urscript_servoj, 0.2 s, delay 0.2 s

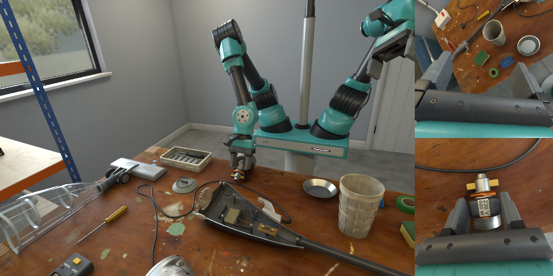R joints -12 36 126 -94 23 -82, 605 -117 57, 38 1 -93, 0 -100 0, 50. L joints -12 -6 122 -45 23 166, 525 298 409, 75 -11 -66, -56 -64 -53, 94. Camera 1312 214 540, -76 -50 -41, -51 85 -11
servoj([-0.2028, 0.6255, 2.2066, -1.6375, 0.3932, -1.4363]) # right
rq_move(120) # right
servoj([-0.2075, -0.1113, 2.1376, -0.7848, 0.3997, 2.8946]) # left
rq_move(0) # left

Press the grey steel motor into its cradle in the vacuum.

servoj([-0.2321, 0.5933, 2.1960, -1.4996, 0.3976, -1.4685]) # right
rq_move(146) # right
